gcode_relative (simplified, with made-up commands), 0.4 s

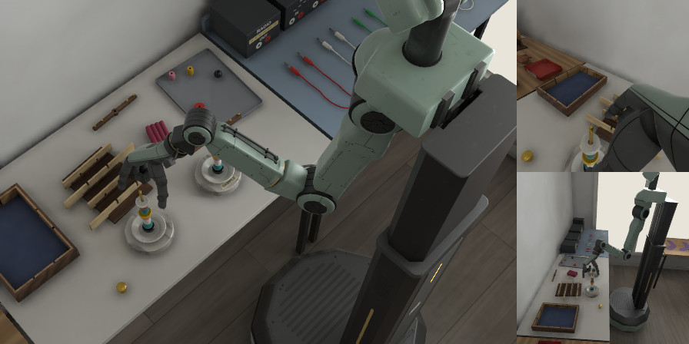R 467 350 189, -22 42 -88, 95 28 -11, 69, tips 20 -3 149, 20 119 150, 8 52 89, -13 49 80. Base. Camera -325 785 1726, 35 -38 -85, -71 -70 2

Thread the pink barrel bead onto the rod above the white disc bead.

G91 G1 X61.7 Y-52.5 Z-0.5 A0.2 B-2.3 C-3.9 S45.1
M100 (thumb) 0.2 14.3 0.2
M100 (index) 0.1 -13.9 0.3
